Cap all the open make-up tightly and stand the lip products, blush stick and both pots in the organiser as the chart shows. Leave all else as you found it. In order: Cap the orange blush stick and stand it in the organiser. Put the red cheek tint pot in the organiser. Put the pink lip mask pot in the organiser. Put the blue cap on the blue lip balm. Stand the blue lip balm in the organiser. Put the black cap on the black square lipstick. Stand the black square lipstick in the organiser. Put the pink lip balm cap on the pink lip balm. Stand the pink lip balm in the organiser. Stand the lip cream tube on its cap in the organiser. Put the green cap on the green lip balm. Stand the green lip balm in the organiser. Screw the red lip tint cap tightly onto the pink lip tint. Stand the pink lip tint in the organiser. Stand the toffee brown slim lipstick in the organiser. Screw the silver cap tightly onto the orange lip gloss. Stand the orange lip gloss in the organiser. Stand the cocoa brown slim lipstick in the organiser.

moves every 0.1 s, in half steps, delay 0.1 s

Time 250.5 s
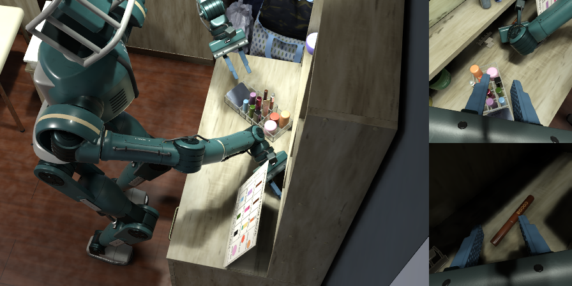C558 R563924467556549433423500436052e485854464 L526870543543565437410530469032e468847643

R500504500
hold
R500502498500500500460
R500502498500500500460
R500502500500500500460
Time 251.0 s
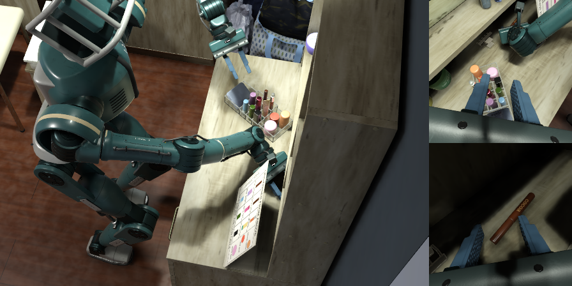C558 R563924466556548433423500436044e485855464 L526870543543565437410530469032e468847643

R502502502500500500461
hold
hold
hold
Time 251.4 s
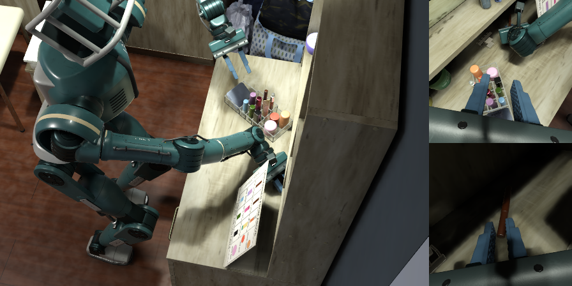C558 R563924467556548433423500436011e485855464 L526870543543565437410530469032e468847643

hold
hold
hold
R480488524
R459476551
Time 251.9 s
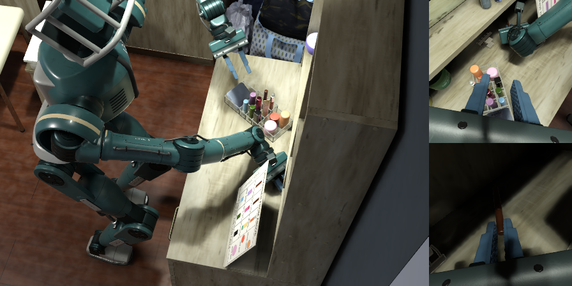C558 R562924469556548433423500436011e485854464 L526870543543565437410530469032e468847643

R449468561500500500500
R445472562
R438478567
R427484577
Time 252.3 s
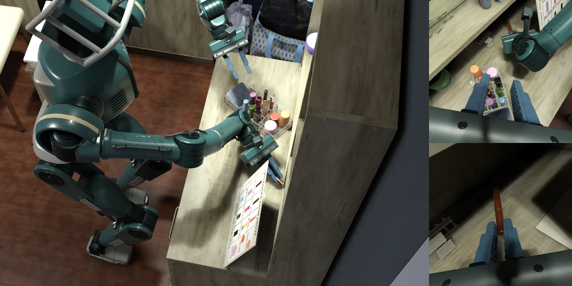C558 R549918482557549433424500435011e486849466 L526870543543565437410530469032e468847643

R420490581
R420498579
R426514569
R438528557
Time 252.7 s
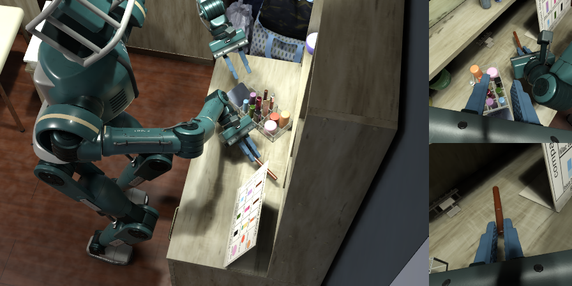C558 R533918499557548433424500435011e485850474 L526870543543565437410530469032e468847643

R464526534
R488518512
R500514500
R502514500
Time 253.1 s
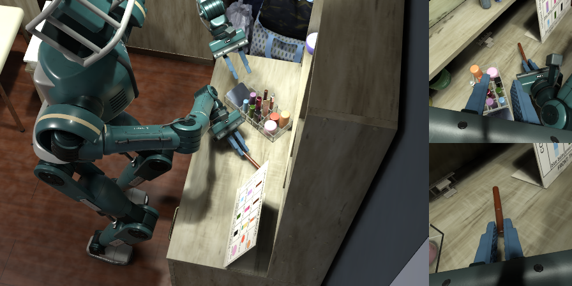C558 R528922503556548433423500436011e483854479 L526870543543565437410530469032e468847643

R502514500
R500512500
R500508500
hold
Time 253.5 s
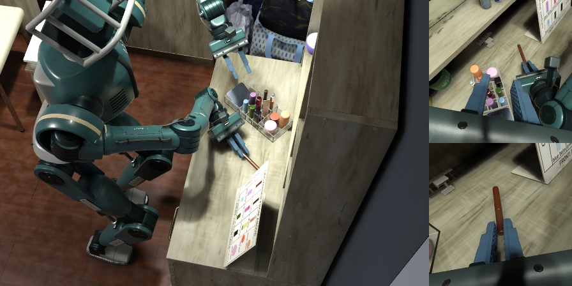C558 R528924503557548433423500436011e483856479 L526870543543565437410530469032e468847643

hold
R500504500502500502513
hold
hold
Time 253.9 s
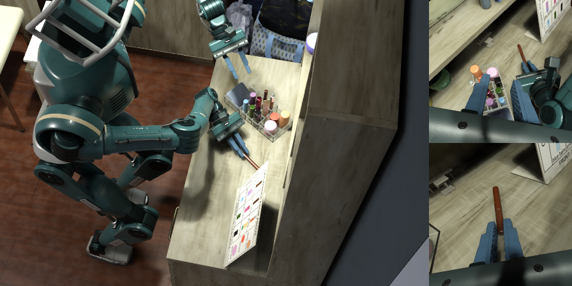C558 R528924504557548433424500435019e483856479 L526870543543565437410530469032e468847643

hold
hold
hold
R493466485
R486430468e521438453
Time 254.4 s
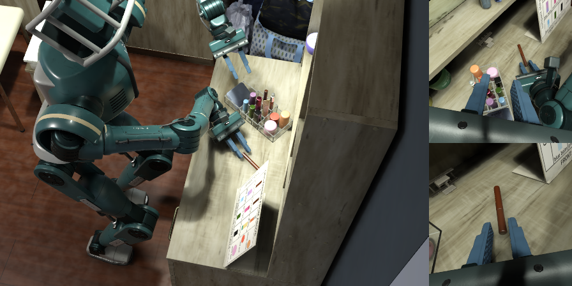C558 R527922502556549433424500436024e484854477 L526870543543565437410530469032e468847643

R476422439
R464440409 L501504494500498502496
R456462390 L503528463500492508500
R453478383 L505556432499484515500
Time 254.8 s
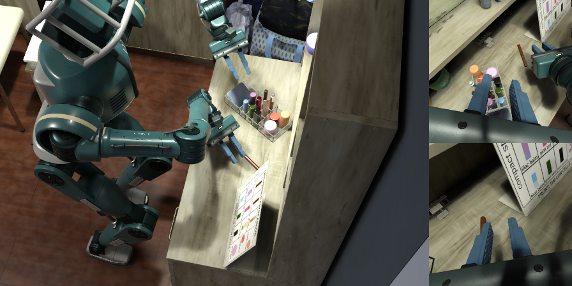C558 R521908485557549434424500435024e487841459 L526872540543566438410528467028e472850641

R452490379 L506576417497480517500
R452498379 L507582419497480517500e557564426
R453512383 L506584424499480516500
R457522394e473488424 L504586424499478516500
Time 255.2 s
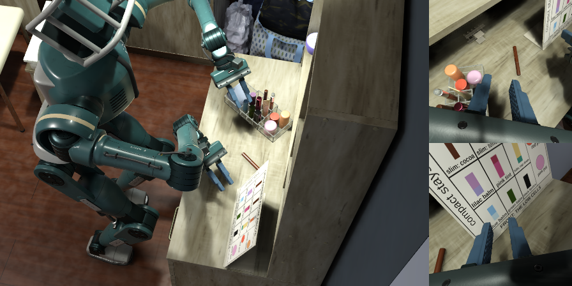C558 R510908460557549434424500435024e482836436 L528889522543571443413515453028e484864625

R473516434 L504588426497478517500
L505588430497480517500
R500500498 L505582440499480515500
L502572449500482512500
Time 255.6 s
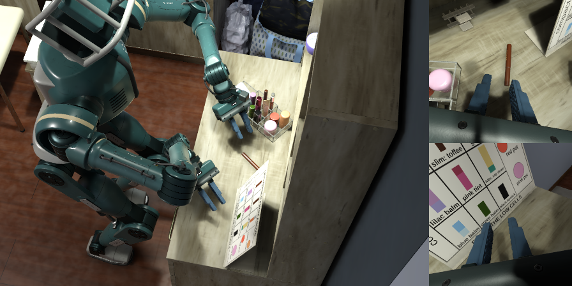C558 R507910451556549433424500436024e480835431 L529908507542575449420504440028e488877608

L501550465500488508500
L500530480499494504500
L500514492
hold
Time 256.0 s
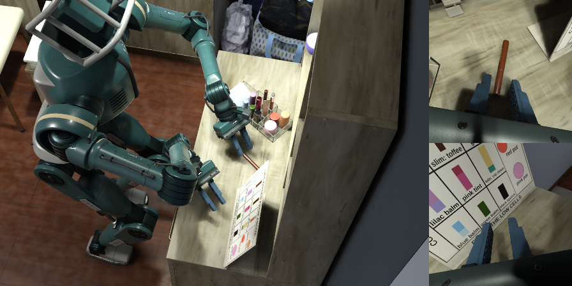C558 R507910451556549433423500436024e480835431 L529916502542577451424500435028e488882601

L500500500500500500500
hold
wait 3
L504510497
L506518497
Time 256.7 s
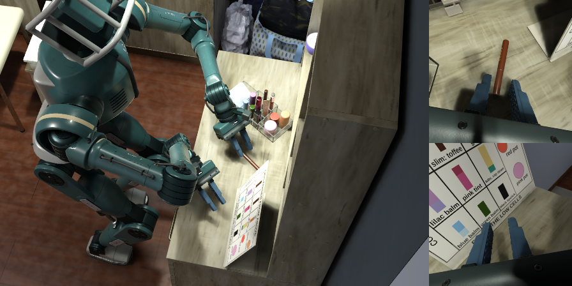C558 R507910451556549433423500436024e480835431 L530916501542577451424500435028e488882601

L504522497
L502522500
L500520500
L500518500
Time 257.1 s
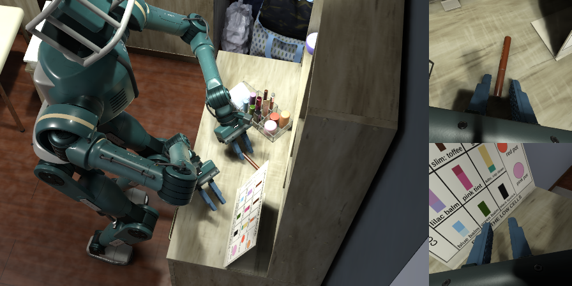C558 R507910451556549433423500436024e480835431 L530921501542577451424500435028e487884600

L500512500
hold
hold
L500500500500500500472
hold
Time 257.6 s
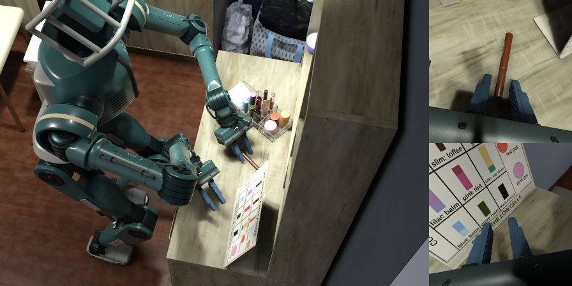C558 R507910451556549433423500436024e480835431 L530922501542577451424500435028e486884600

hold
hold
hold
hold
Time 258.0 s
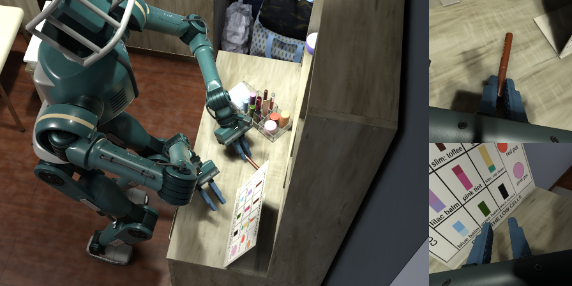C558 R507910451556549433423500436024e480835431 L530922501542577451424500435011e486884600

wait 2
L498460500498500502500e513482506
L494420503495494507500e522470508
L488398511483476526500
L481392516468460547500
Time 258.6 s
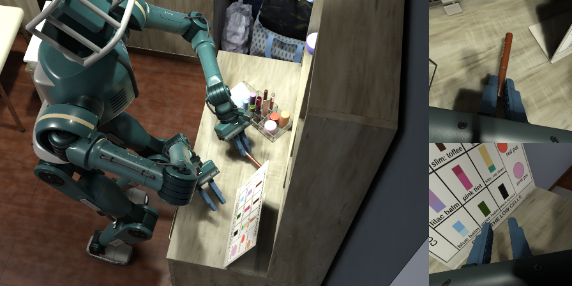C558 R507910451556549433423500436024e480835431 L529911502540577450427494432011e489880602

L479390529465452560500
L483392540465450564500
L490394553468450565500
L496400566472450565500
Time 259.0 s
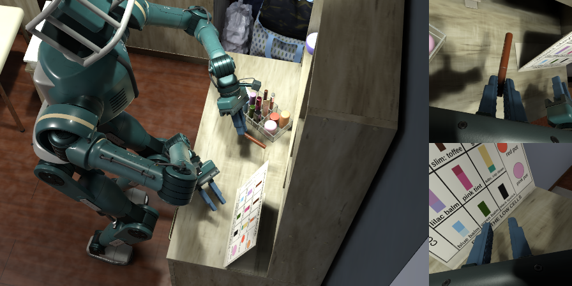C558 R507910451556549433423500436024e480835431 L525891507527577443459455420011e489878605

L503410577476450568500
L511422588479450569500
L521438596481452571500
L528456603483452572500
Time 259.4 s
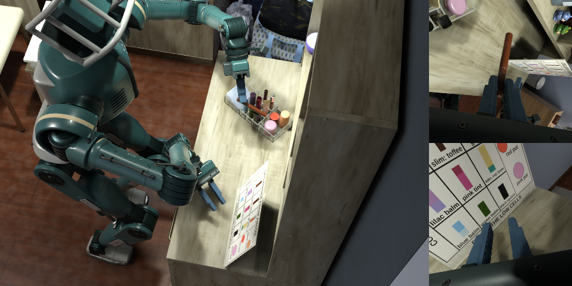C558 R507910451556549433423500436024e480835431 L525871524512575435516434426011e488872613

L537484605490454573500
L544514599492454575500
L546550581496456574500
L544576559500458571500
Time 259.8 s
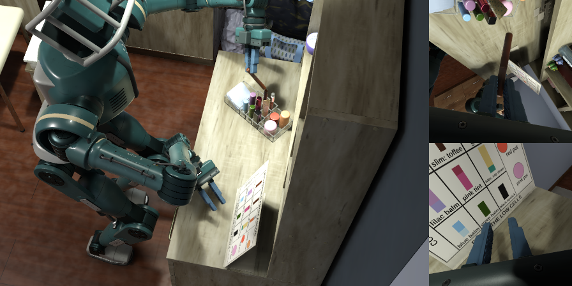C558 R507910451556549433423500436024e480835431 L534868548493570429576458451011e484869622

L533586532504466560500
L521578512505474546500
L513556504504484530500
L509534502501490518500
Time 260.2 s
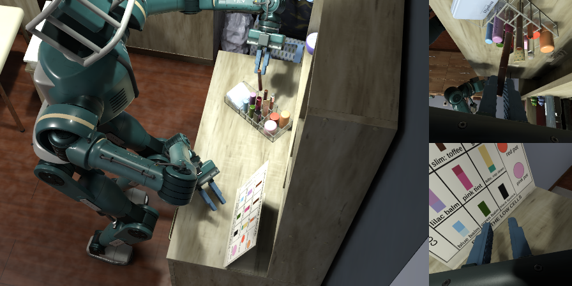C558 R507910451556549433423500436024e480835431 L541885554480565427595495470011e484872620

L504516501502496508500
hold
hold
hold
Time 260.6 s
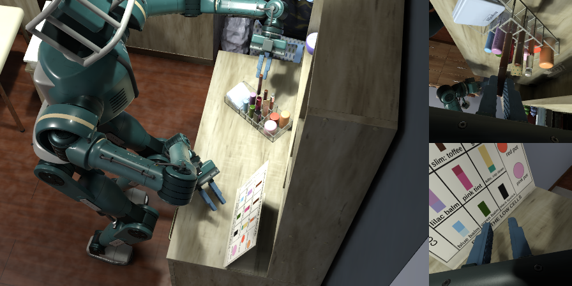C558 R507910451556549433423500436024e480835431 L541888554479564426596500473011e485872619

hold
L500502502
L502508502498500498500
L502514502
L500516500
L500516500
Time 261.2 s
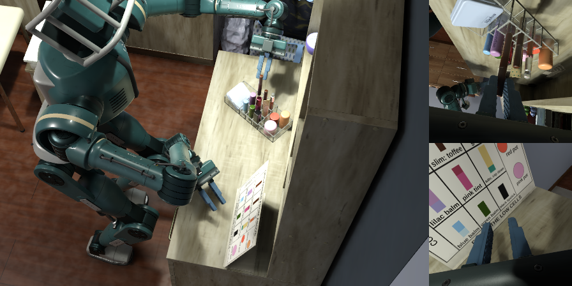C558 R507910451556549433423500436024e480835431 L542890554479564426596499473011e484873619

L500514500
L500510500
hold
hold
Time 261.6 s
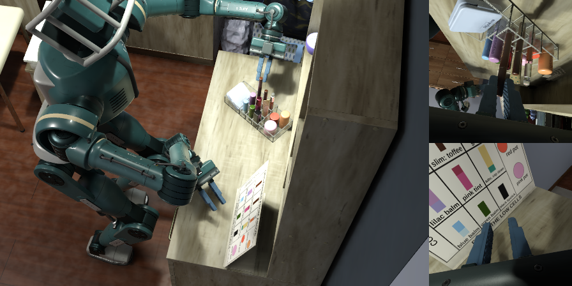C558 R507910451556549433423500436024e480835431 L542892554479564426596499473011e483873619

hold
L500516500
L500532500
L498542500
